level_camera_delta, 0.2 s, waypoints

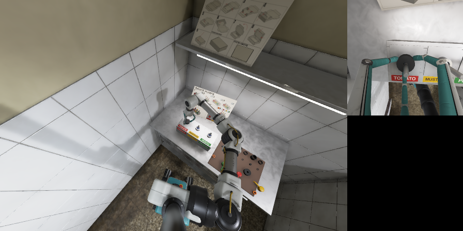R 123 950 534, -1 100 0, 45 1 -89, 47, tips 0 -29 199, 28 15 199, -26 13 199. Base. Camera 1094, 0 85 53, 100 0 0

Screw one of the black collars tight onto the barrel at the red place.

R502499499499564500485t500513497i485494496m516491495 B500500500
